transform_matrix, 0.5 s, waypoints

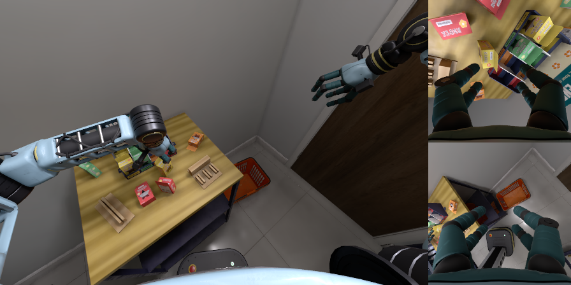R 531 -418 290, 39 25 -88, -14 -93 -33, 44, tips 19 -30 131, 19 30 132, -19 30 131, -19 -30 131. L 470 160 141, 35 22 -91, 40 84 36, 65, tips 19 40 131, 19 -40 131, -19 -40 131, -19 40 131. Base. Camera 131 -10 575, 64 -7 -77, -10 -99 0
right matrix: 0.908 -0.142 0.393 0.531 -0.255 -0.934 0.250 -0.418 0.332 -0.327 -0.885 0.290; gripper: 0.044; thumb: 0.019 -0.030 0.131; index: 0.019 0.030 0.132; middle: -0.019 0.030 0.131; ring: -0.019 -0.030 0.131
left matrix: -0.848 0.400 0.348 0.470 0.489 0.845 0.219 0.160 -0.206 0.356 -0.912 0.141; gripper: 0.065; thumb: 0.019 0.040 0.131; index: 0.019 -0.040 0.131; middle: -0.019 -0.040 0.131; ring: -0.019 0.040 0.131
base: 0.000 0.000 0.000

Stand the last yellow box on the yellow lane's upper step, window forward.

right matrix: 0.910 -0.135 0.391 0.531 -0.247 -0.936 0.251 -0.418 0.332 -0.325 -0.885 0.290; gripper: 0.045; thumb: 0.019 -0.031 0.131; index: 0.019 0.031 0.132; ring: -0.019 -0.031 0.131
left matrix: -0.848 0.403 0.344 0.470 0.489 0.845 0.216 0.156 -0.204 0.351 -0.914 0.131; gripper: 0.058; thumb: 0.019 0.035 0.131; index: 0.019 -0.035 0.131; middle: -0.019 -0.035 0.131; ring: -0.019 0.035 0.131
